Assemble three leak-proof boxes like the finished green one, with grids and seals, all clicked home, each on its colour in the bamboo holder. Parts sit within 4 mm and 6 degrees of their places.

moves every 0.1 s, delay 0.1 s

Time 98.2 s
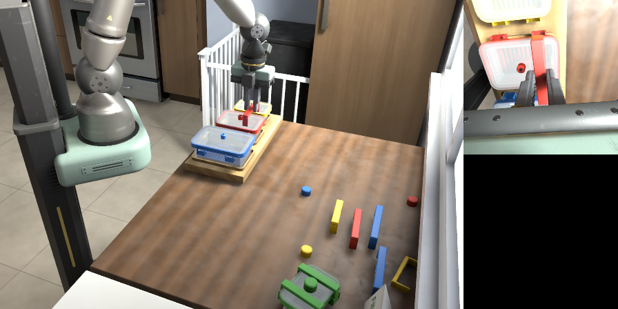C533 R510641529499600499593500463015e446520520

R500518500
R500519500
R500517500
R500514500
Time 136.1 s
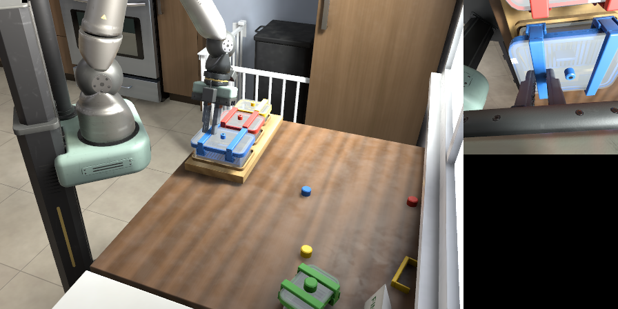C533 R482647506486594468593501462015e439517519

R500497500
hold
hold
hold
R500502500
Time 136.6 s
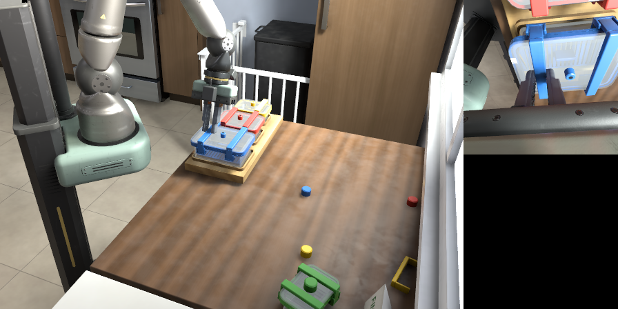C533 R482646506486594468593501462015e438517519

R500504500500500500515
hold
hold
hold
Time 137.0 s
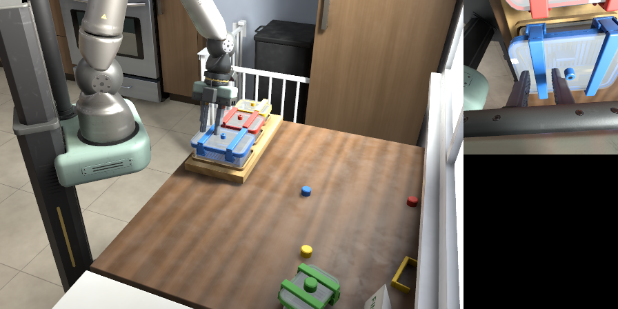C533 R482647506487594468593501462030e439517519

R500499501
R501490502
R503480501500501499500
R513477488499507495500
R525480473498514490540
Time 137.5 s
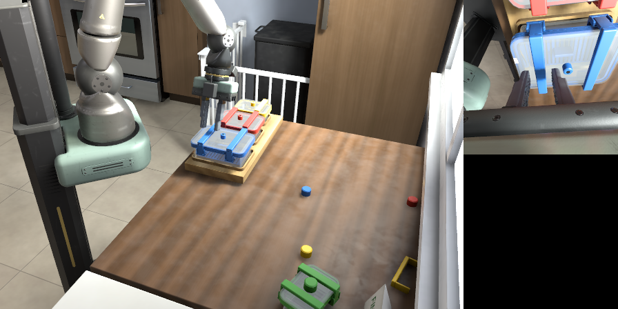C533 R483642506488594468592499460030e433516517

R533486463497518487540
R537491457497521484540
R539496455498522484540
R540498454499521484536
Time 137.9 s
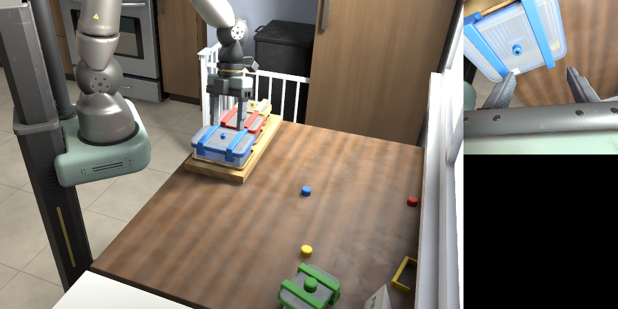C533 R496636492497595468577482439072e435516515

R540500455499521483500e525507500
R540501455500521483500e528509500
R541502455501521483500
R541503454502521483500
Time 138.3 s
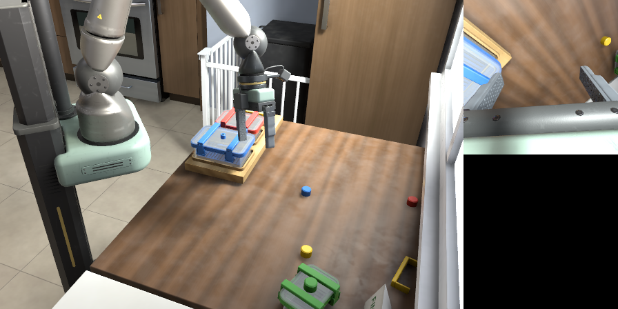C533 R514636472509594466547466418108e446519514

R541505455503521483500
R541506456503520483500
R542507455504520483500
R543508455505520484500
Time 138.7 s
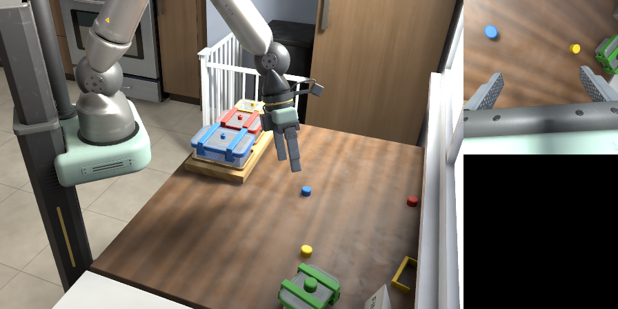C533 R532637451521591465509463408108e460526508

R543510456506519484500
R544512457506518483500
R544515457507517484500
R544517458507517485500
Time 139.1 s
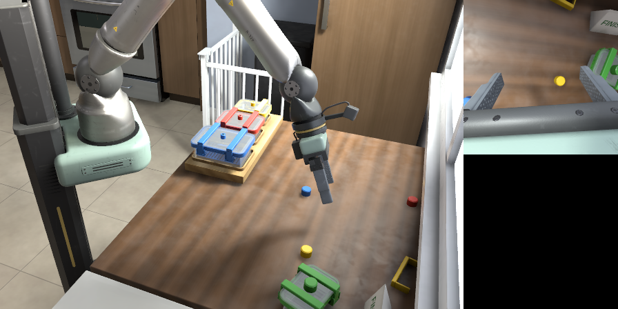C533 R553642429534587465469475408108e476540492

R544521459507516485500
R544525462507514486500
R540528467506511489500
R535529475505508492500
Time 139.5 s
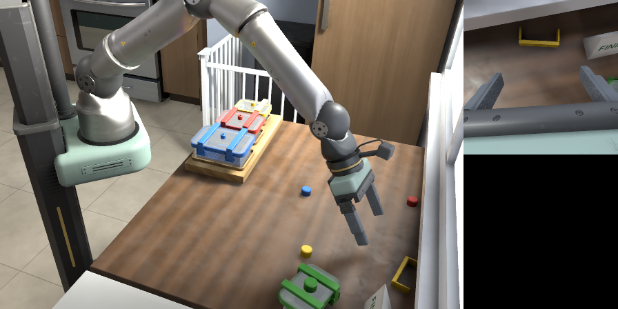C533 R572652411543583465445494417108e487559478

R524524485503504495500
R514518493501501498500
R507509499
R503504500
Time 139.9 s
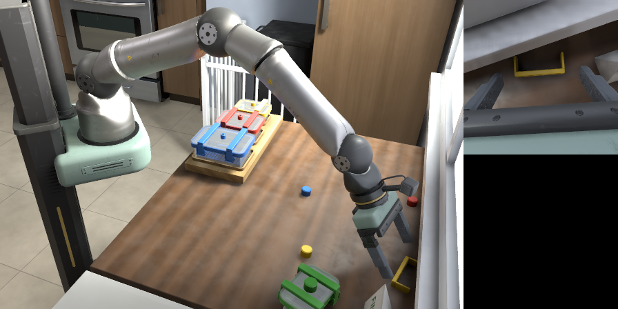C533 R581661405545582466440500420108e491570473

hold
hold
R502508499
R504515498499501499500
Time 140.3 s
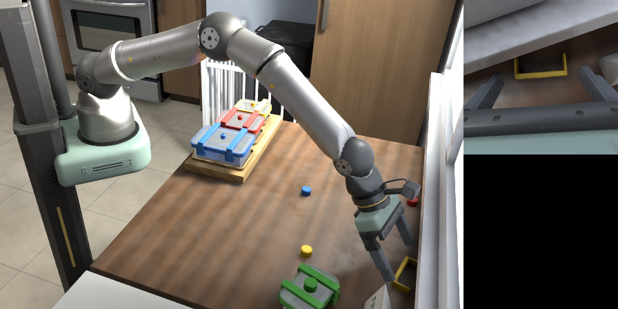C533 R582661405546582466441500420108e491571473

R504517498
R503513499500500500500
R502507498
hold
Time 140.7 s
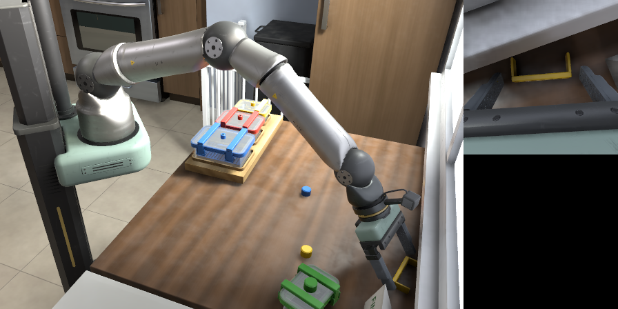C533 R583668404546582465440500420108e493576472

hold
R500500500500500500460
R500500500500500500460
R500500500500500500460
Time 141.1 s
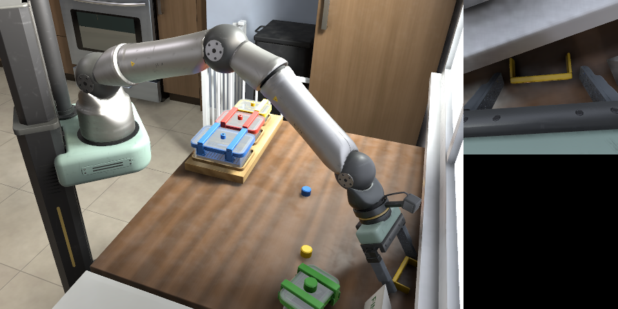C533 R583668404546582465440500420084e493576472

R500500500500500500490
R500500500500500500490
R500500500500500500490
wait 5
R498491503
R496481509500500501500
R489476524502499505500
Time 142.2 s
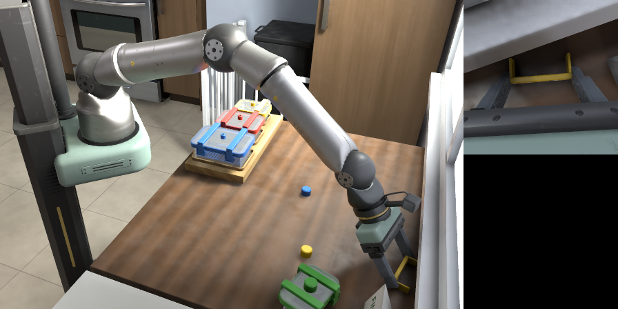C533 R583667404546582465440500420083e493575473

R481477540504499509500
R475477551505499513500
R472479557505499515500
R471481558506499516500
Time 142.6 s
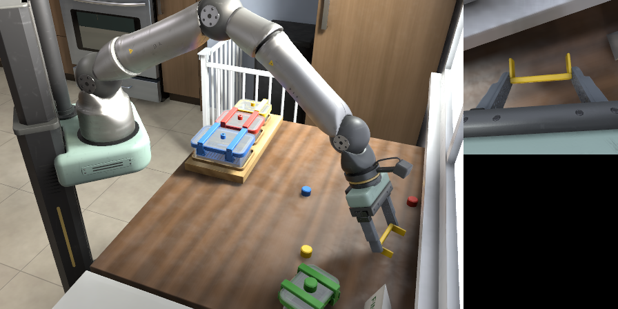C533 R574655423534589471442496419083e489557489

R470482559507499517500
R470484559508499517500
R470484560508498517500
R470485560508498517500
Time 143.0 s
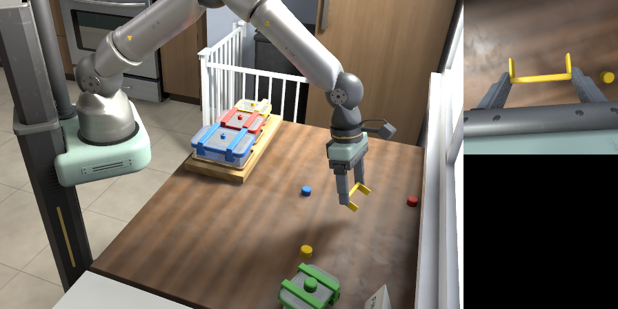C533 R561647449512597481445491417083e484546502

R470486562508498517500
R470487562508498517500
R469488561509498518500
R469488561510498518500
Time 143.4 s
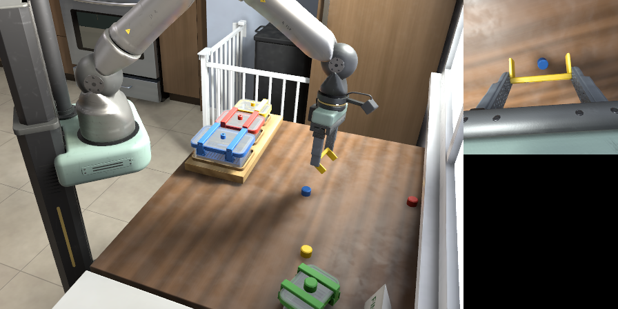C533 R547641476488599493451488414083e480541511

R470488561510499517500
R470489562510499517500
R470490562510498517500
R470491562510498517500
